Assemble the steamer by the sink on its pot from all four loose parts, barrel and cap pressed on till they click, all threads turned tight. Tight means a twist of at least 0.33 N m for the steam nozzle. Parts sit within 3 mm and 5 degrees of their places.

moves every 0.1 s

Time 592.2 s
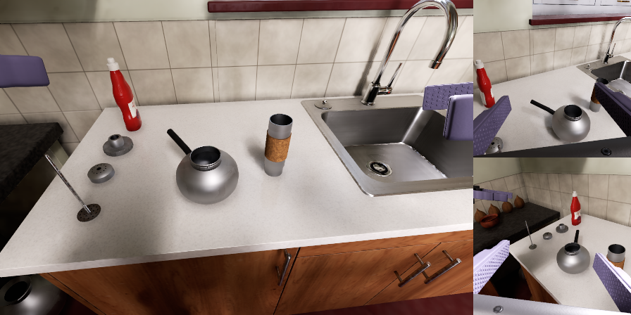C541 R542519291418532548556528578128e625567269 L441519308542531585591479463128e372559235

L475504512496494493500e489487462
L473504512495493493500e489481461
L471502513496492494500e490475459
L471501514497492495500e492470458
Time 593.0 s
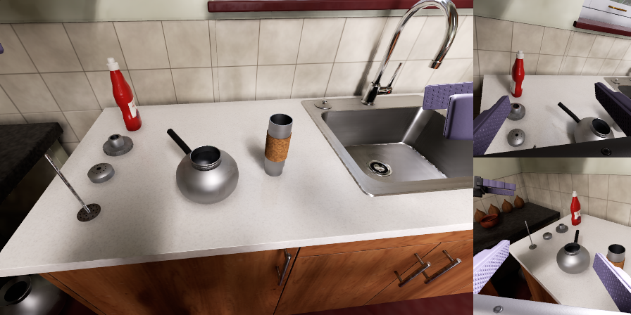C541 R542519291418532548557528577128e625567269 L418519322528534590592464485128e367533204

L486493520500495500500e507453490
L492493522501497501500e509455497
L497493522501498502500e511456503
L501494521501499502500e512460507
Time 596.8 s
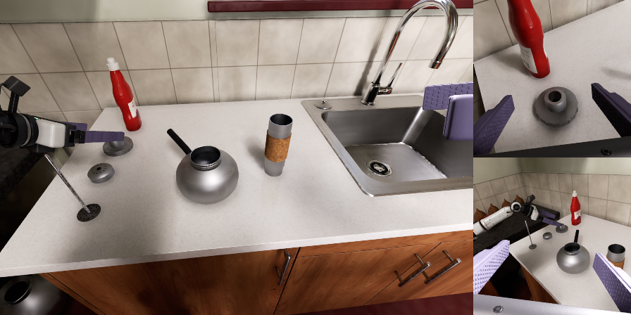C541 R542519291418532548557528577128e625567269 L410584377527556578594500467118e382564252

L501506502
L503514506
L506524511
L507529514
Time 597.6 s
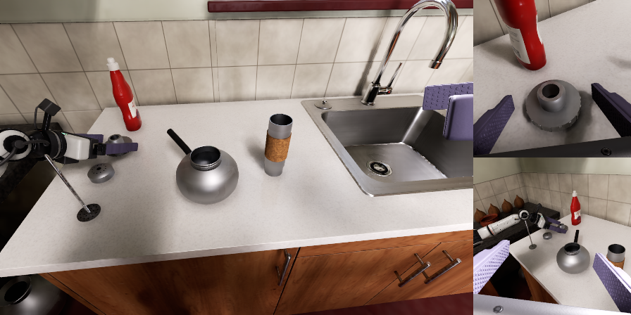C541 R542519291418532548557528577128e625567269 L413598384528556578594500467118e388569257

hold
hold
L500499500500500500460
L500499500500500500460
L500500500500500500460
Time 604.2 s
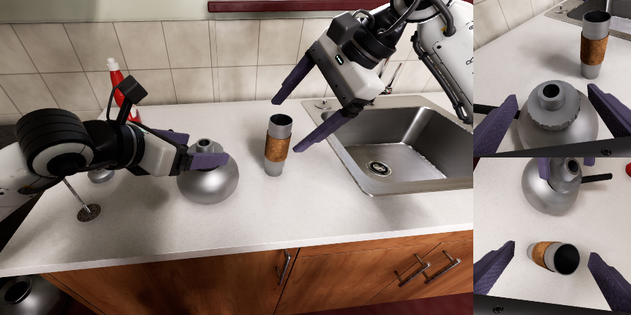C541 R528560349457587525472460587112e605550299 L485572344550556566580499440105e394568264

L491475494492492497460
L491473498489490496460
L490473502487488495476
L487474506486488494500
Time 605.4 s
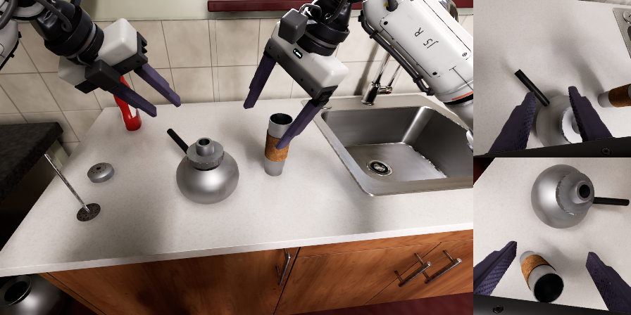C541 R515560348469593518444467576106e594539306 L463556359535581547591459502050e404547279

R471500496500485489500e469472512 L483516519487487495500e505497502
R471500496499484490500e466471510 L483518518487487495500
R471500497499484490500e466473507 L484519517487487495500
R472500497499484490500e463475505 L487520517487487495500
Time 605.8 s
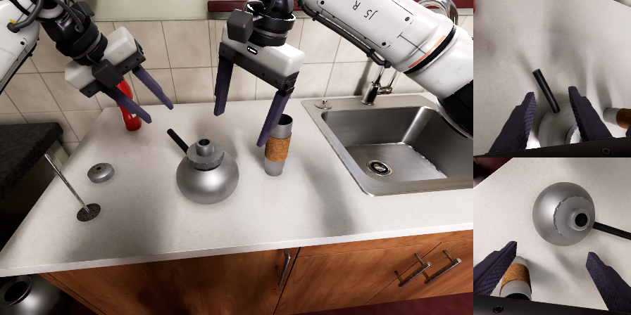C541 R502560346481598510423479560106e579527311 L456564367534587536585455529050e408544282

R472501496499484491500e459478504 L489522516487488496500
R471501496498484491500e459480500 L493523515488488496500
R472502497497484491500e455485498 L497522512489489496500
R474504497497485492500e459488495 L500517507492492497500
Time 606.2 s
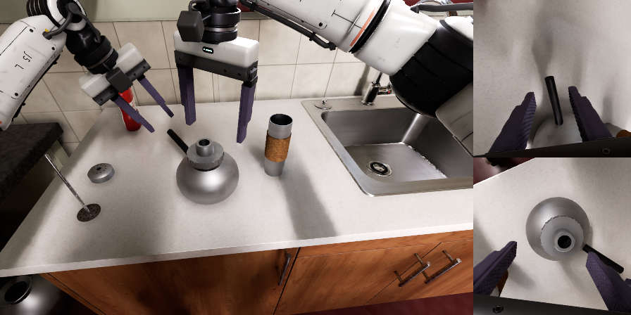C541 R490561345494600503409493540106e560519311 L454574372535590525575457550050e417540287

R478506497498487494500e466488494 L501510504496495498500
R487506498498491496500e477495496 L501505501498497499500
R495506499499494497500
R499505500
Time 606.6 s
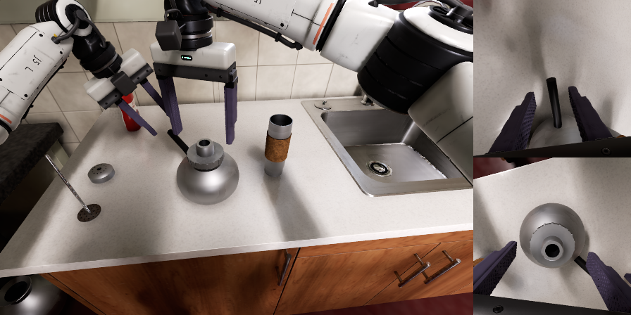C541 R485564344500600500404500528106e549516309 L455576373535591523573458554050e419540287

hold
hold
R500511501500500501490 L502505502
R500523502 L505513504
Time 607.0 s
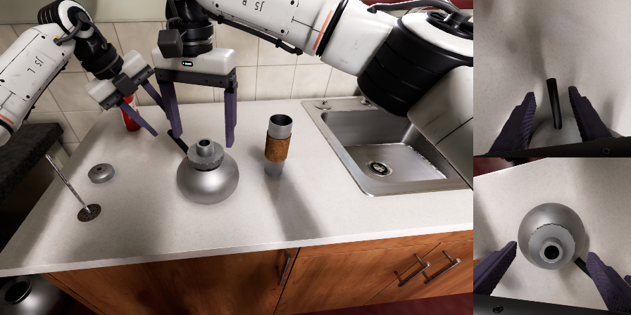C541 R485567344500600500404499528106e549518310 L455577373535591523573458554050e419540288

R501529502 L509524507
R501528501 L511530509
R500520500 L511527508500499500500
R500510500 L508519506
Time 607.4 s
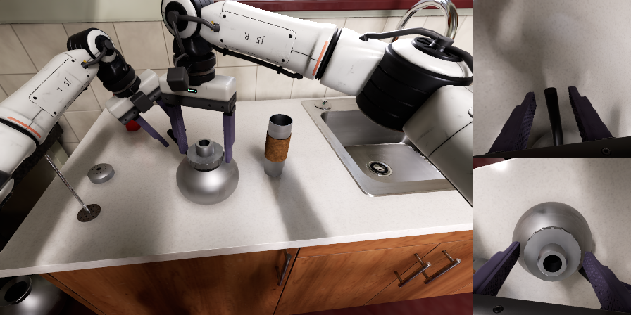C541 R485577345500600500404499528096e551523311 L459589377535591523572458555050e424544288

R500504500 L504511503
R500501500 L501506501
hold
hold
hold
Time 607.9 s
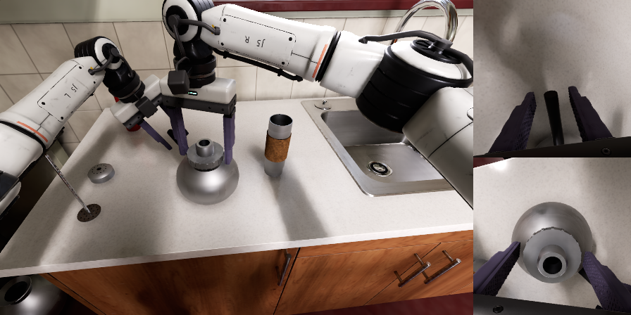C541 R485578345499600500404499528096e551524311 L460591377535591524572458555050e425545289

R500500500500500500481 L500500500500500500460
L500500500500500500460
L500500500500500500460
hold
L500500500500500500460
hold
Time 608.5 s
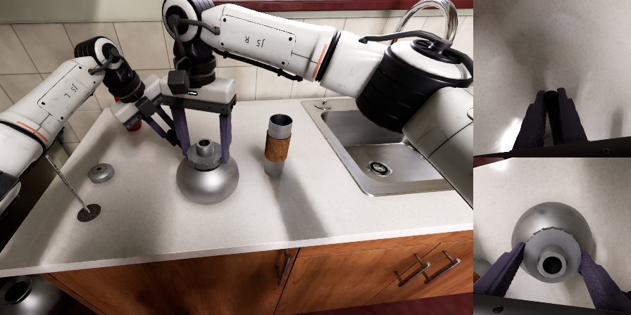C541 R485578345499600500404499528082e551524311 L460591377535591524572458555017e425545289

hold
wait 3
R500500500500517500500
R500500500500536500500
R500500500500547500500
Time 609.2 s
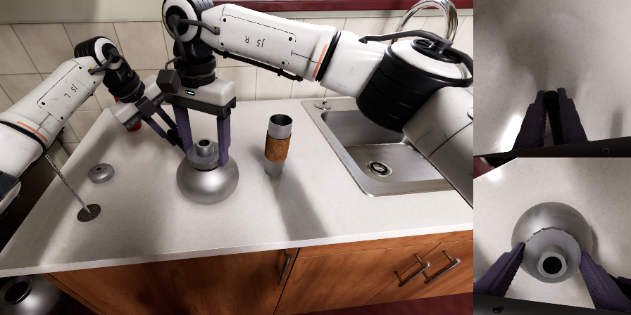C541 R485578345500600500415499552082e551524311 L460591377535591524572458554017e425545289

R500500500500552500500
R500500500500554500500
R500500500500555500500
R500500500500555500500
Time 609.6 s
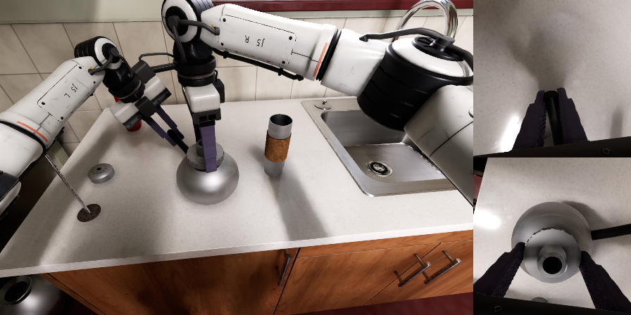C541 R485578345500600501478499598082e552523311 L460591377535591524572458555017e425545289

R499500501500555500500
R499500501500556500500
R500500501500556500500
R500500501500555500500
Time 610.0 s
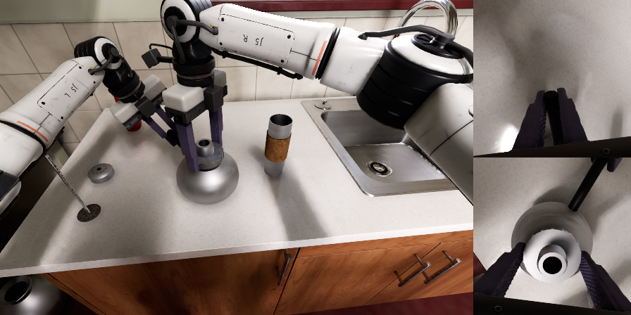C541 R485578345500600500558500582082e551522311 L460591377535591523572458555017e425545289

R500500501500555500500
R500500501500556500500
R500500501500556500500
R500500501500555500500
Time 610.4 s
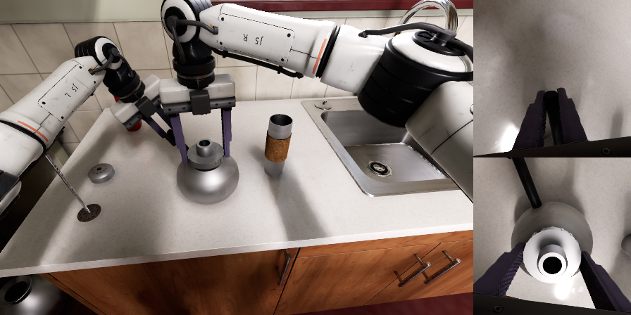C541 R485578345500600500599500512082e551522311 L460591377535591524572458555017e425545289

R500500501501555500500
R500500501501555500500
R500500501500555500500
R500500501500555500500 L500500500
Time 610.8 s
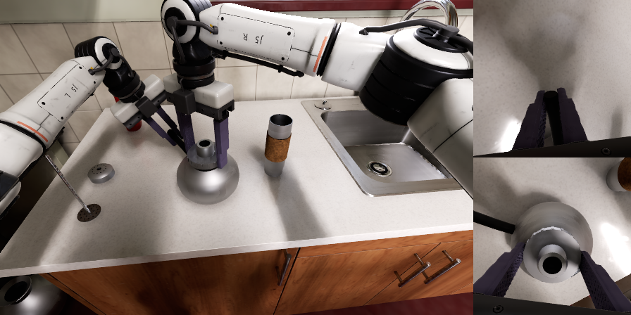C541 R485579345500600500576500435082e551521311 L460591377535591524572458555017e425545289

R500500500500553500500
R501500500500541500500e500494499
R501500500500526500510
R501500500500513500500
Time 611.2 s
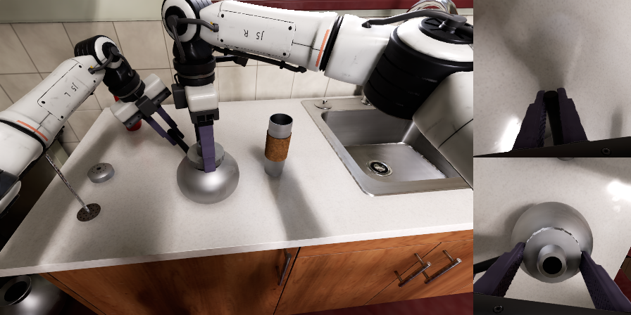C541 R485578345500600500525500403082e551518310 L460591377535591524572458555017e425545289

hold
hold
hold
R499500500
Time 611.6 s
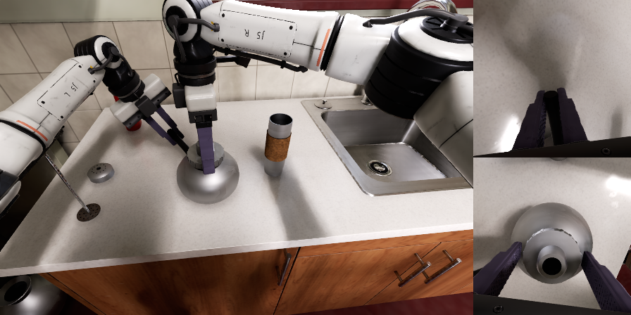C541 R485578345500600500521500402092e551518310 L460591377535591524572458555017e425545289

R499500500500497500500
R500500500500483500500
R500500500500466500500
R500500500500454500500
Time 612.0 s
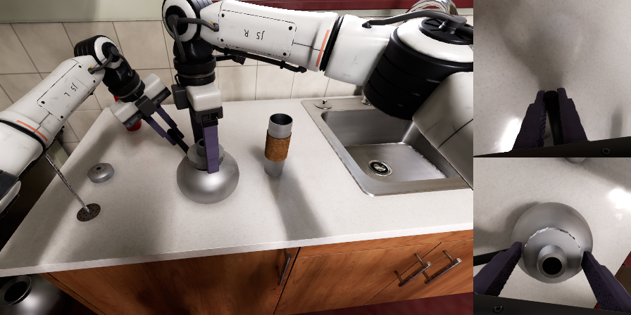C541 R485578345500600500546500411092e551519310 L460591377535591524572458555017e425545289

R500500500500448500500
R500500500500446500500
R499500500500445500500
R500500500501445500500
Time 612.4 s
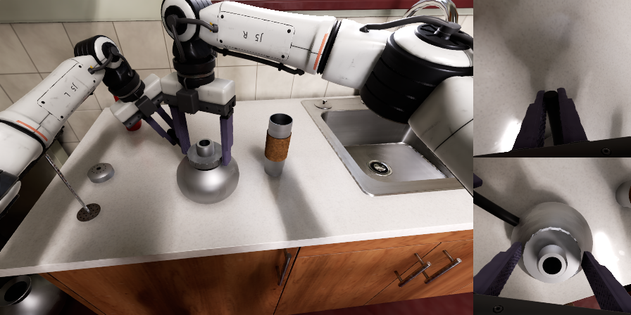C541 R485578345500600500596500471092e551520311 L460591377535591524572458555017e425545289

R500500500501445500500
R500500500500445500500
R500500500499445500500
R500500500500445500500
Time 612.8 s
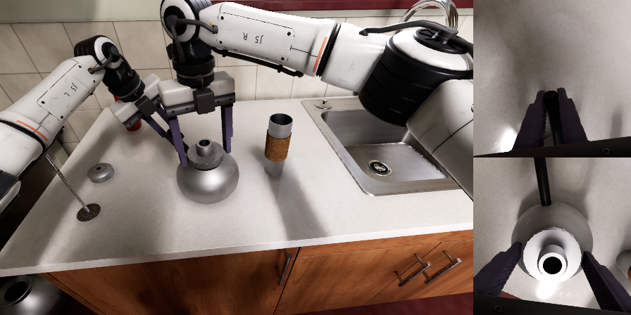C541 R485578345500600500586500551092e551521311 L460591377535591524572458555017e425545289

R500500500500445500500
R500500500500445500500
R499500500500445500500
R500500500500445500500
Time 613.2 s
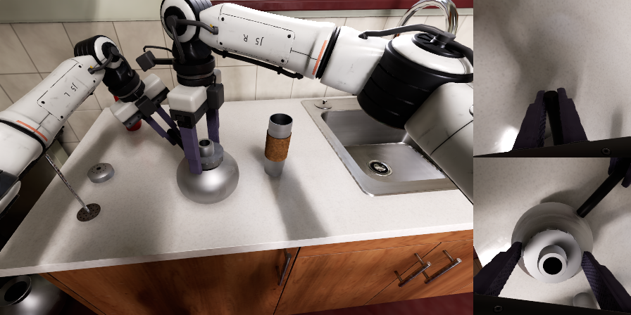C541 R485578345500600501520499598092e551522311 L460591377535591524572458555017e425545289

R500500500499445500500
R500500500499445500500
R500500500500445500500
R500500500500445500500
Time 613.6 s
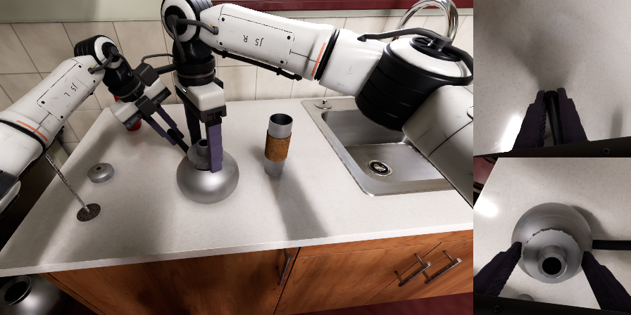C541 R485578345500600500441500580092e551523311 L460591377535591524572458555017e425545289

R500500500500447500500
R500501500500459500500
R500500500500474500500
R500500500500488500500
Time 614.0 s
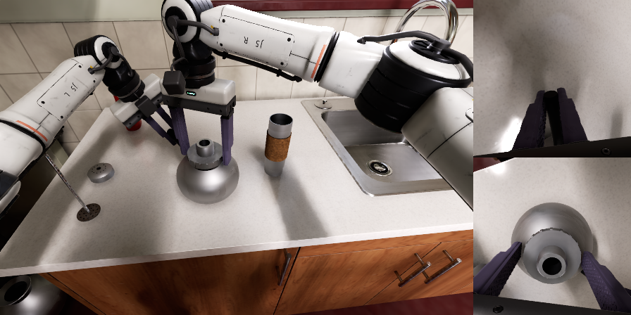C541 R485578345500600500405500531092e551524311 L460591377535591524572458555017e425545289

hold
R500500500500500500500
R500500500500500500486
hold
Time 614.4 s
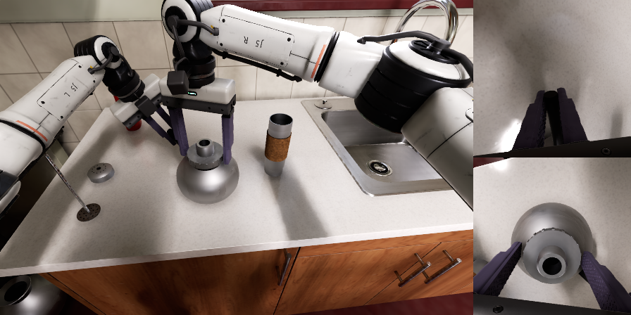C541 R485578345500600500404500528088e551524311 L460591377535591524572458554017e425545289

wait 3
R500500500500500500495
hold
hold
R500500500500517500500
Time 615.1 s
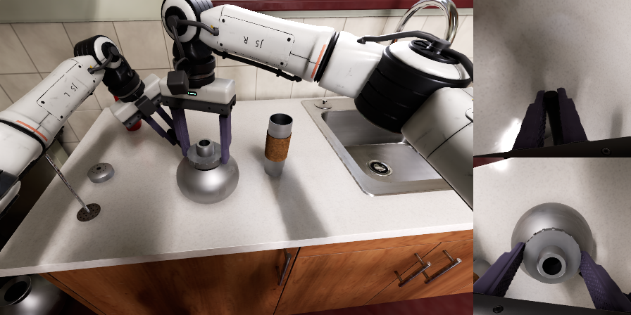C541 R485578345500600500405500531082e551524311 L460591377535591524572458554017e425545289

R500500500500536500500
R500500500500547500500
R500500500500552500500
R500500500500555500500
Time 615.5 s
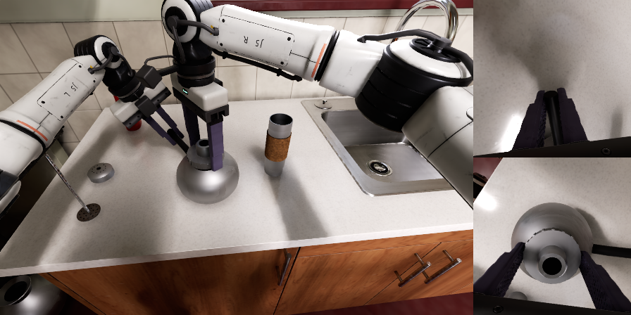C541 R485578345500600500449500586082e551524311 L460591377535591524572458554017e425545289

R500500500500555500500
R500500500500555500500
R500500500500555500500
R501500500500555500500
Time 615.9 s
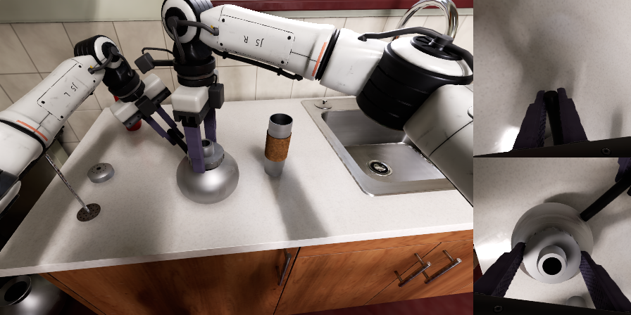C541 R485579345500600500529500596082e551523311 L460591377535591524573458554017e425545289

R501500500500555500500
R500500500500556500500
R500500500500556500500
R500500500500555500500
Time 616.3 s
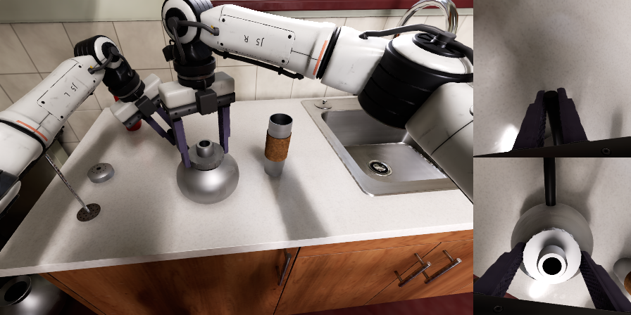C541 R485579345500600500591500542082e551522311 L460591377535591524572458554017e425545289

R500500500500555500500
R500500500500555500500
R500500500500555500500
R500500500500556500500
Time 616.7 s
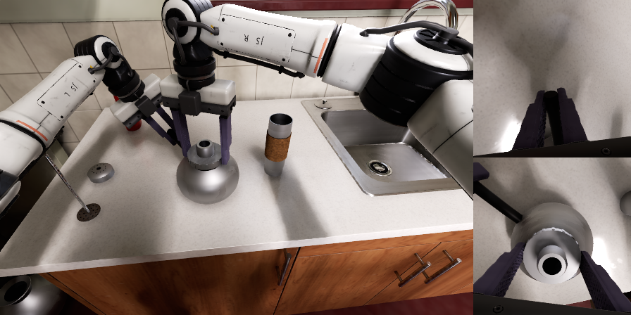C541 R485579345500600500592500461082e551521311 L460591377535591524572458554017e425545289

R500500500500556500500
R500500500500555500500e500494499
R500500500500552500500
R500500500500540500500
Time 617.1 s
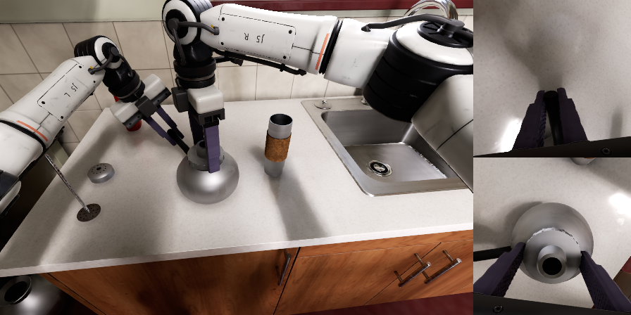C541 R485579345500600500537500407082e552520311 L460591377535591524572458554017e425545289

R500500500500526500510
R500500500500513500500
hold
hold
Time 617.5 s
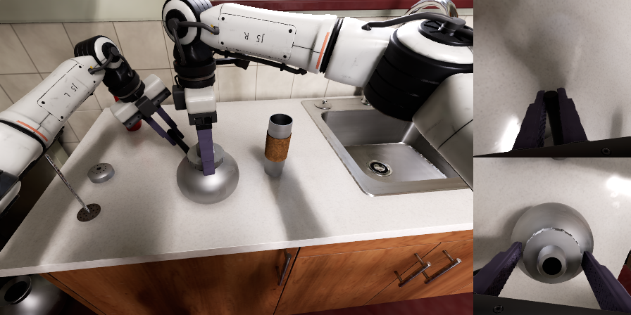C541 R485579345500600500521500402092e552519311 L460591377535591524572458555017e425545289

R500500500500497500500
R500500500500483500500
R500500500500467500500
R500500500500454500500
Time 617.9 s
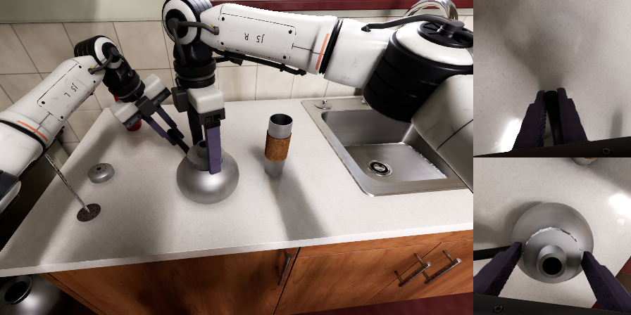C541 R485579345500600500553500415092e552520311 L460591377535591524572458555017e425545289

R500500500500448500500
R500500500500446500500
R500500500500445500500
R500500500500445500500
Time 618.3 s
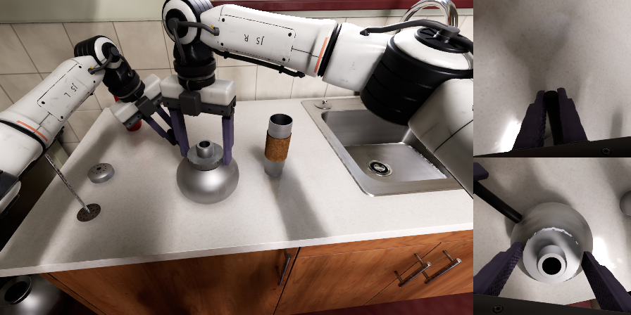C541 R485579345500600500598500481092e551521311 L460591377535591524572458555017e425545289

R500500500500445500500
R500500499500445500500
R500500500500445500500
R500500500500445500500
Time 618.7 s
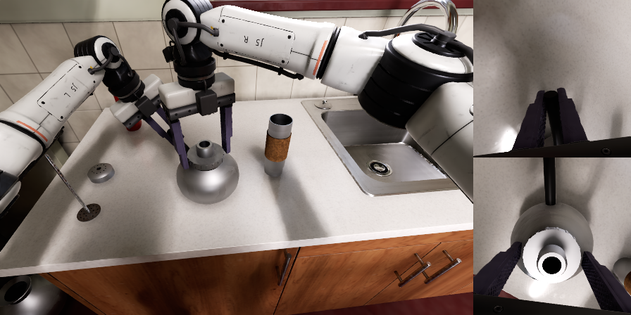C541 R485579345500600500580500560092e551522311 L460591377535591524572458554017e425545289

R500500500500445500500
R499500500500444500500
R500500500500445500500
R500500500500445500500
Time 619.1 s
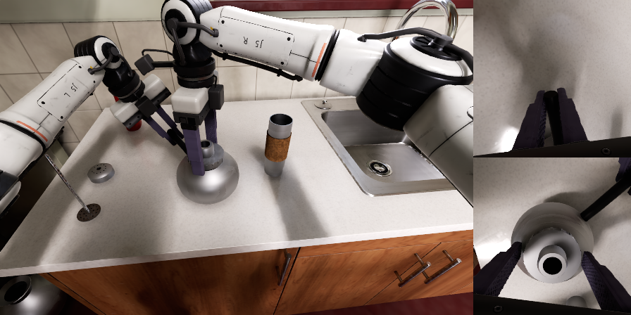C541 R485579345500600500509500600092e551523311 L460591377535591524572458554017e425545289

R500500500500445500500
R500500500500445500500
R500500500500445500500
R500500500499445500500
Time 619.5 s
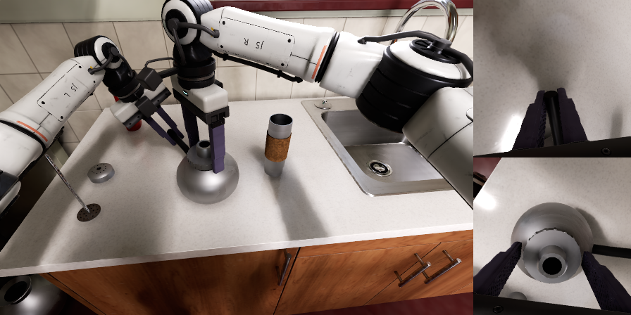C541 R485579345500600500432500574092e551524311 L460591377535591524572458554017e425545289

R500500500499447500500
R500500500500460500500
R500500500500474500500
R500500500500487500500
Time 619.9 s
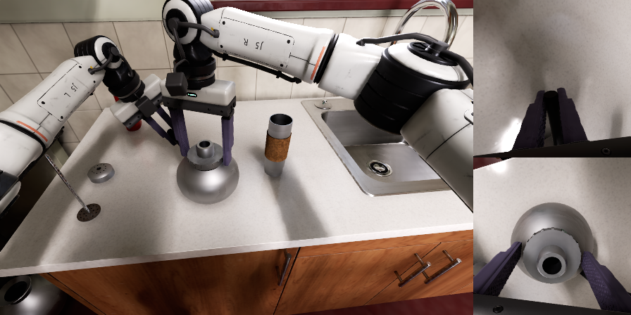C541 R485579345500600500404500529092e551524311 L460591377535591524572458554017e425545289

hold
hold
R500500500500501500485
hold
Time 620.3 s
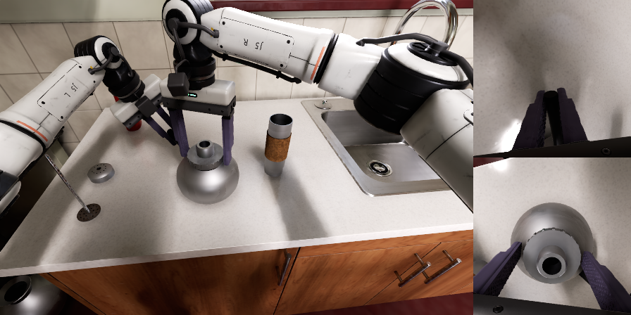C541 R485579345500600500404500528092e551524311 L460591377535591524572458554017e425545289

hold
hold
hold
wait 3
R500500500500517500500
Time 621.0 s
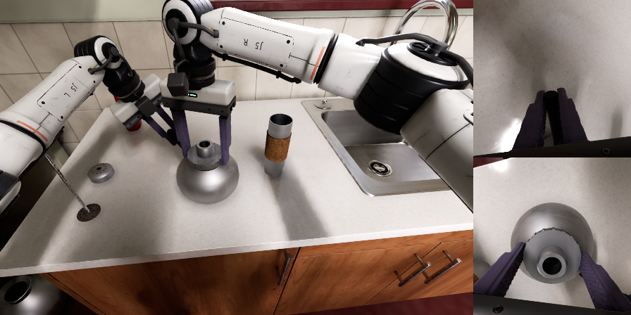C541 R485579345500600500404500529081e551524311 L460591377535591524572458554017e425545289

R500500500500535500500
R500500500501545500500
R500500500501550500500
R500500500500552500500
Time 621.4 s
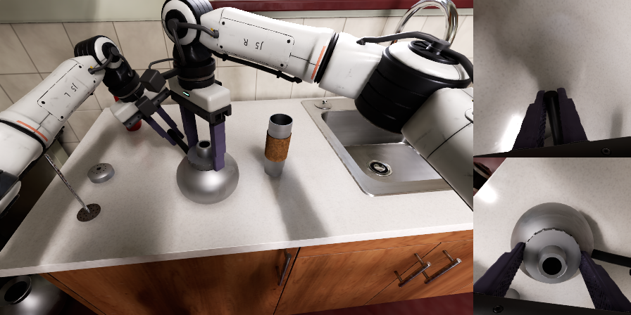C541 R485579345500600500439500579081e551524311 L460591377535591524573458554017e425545289

R500500500500552500500
R500500500500552500500
R500500500500552500500
R500500500500552500500
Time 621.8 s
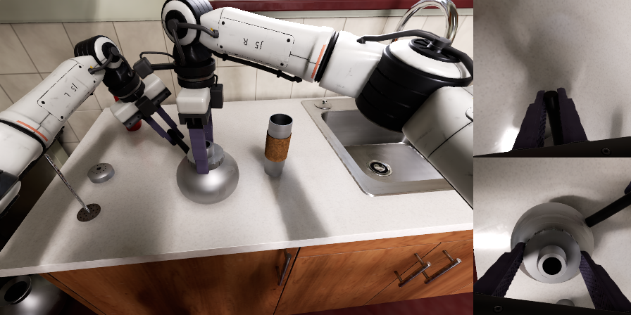C541 R485579345500600500513500599081e551523311 L460591377535591524573458554017e425545289

R500500500500552500500
R500500500500553500500
R500500500500553500500
R500500500500552500500
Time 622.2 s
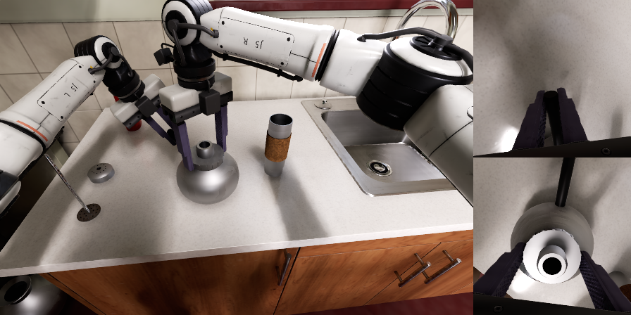C541 R485579345500600500580500560081e551523311 L460591377535591524572458554017e425545289

R500500500500552500500
R500500500500552500500
R500500500500552500500
R500500500500552500500
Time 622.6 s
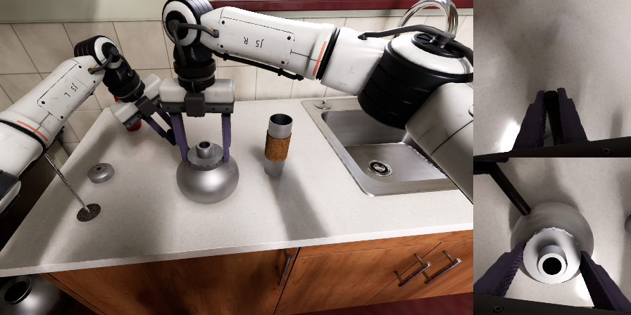C541 R485580345500600500599500486081e551522311 L460591377535591524573458554017e425545289

R500500500500553499500
R500500500500553499500e500494498
R500500500500551500500
R500500500500546500500
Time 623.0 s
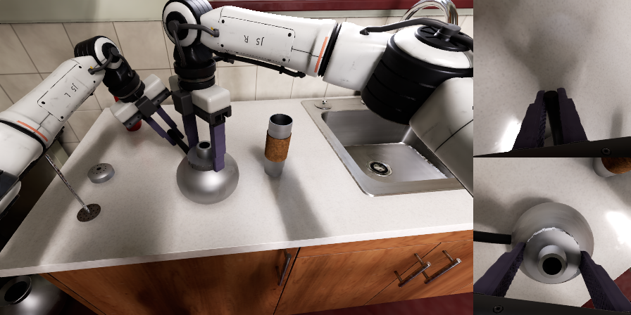C541 R485580345500600500560500420081e552520311 L460591377535591524573458554017e425545289

R500500500500540499500
R500500500500533499500
R500500500500525500506
R500500501500515500500
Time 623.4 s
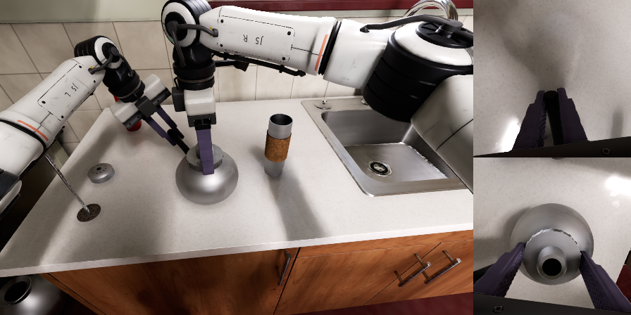C541 R485580344500600500518500402081e551520311 L460591377535591523573458553017e425545289

hold
R500500502500504500500
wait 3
R500500502500503500523 L500499500500498500532
hold
hold
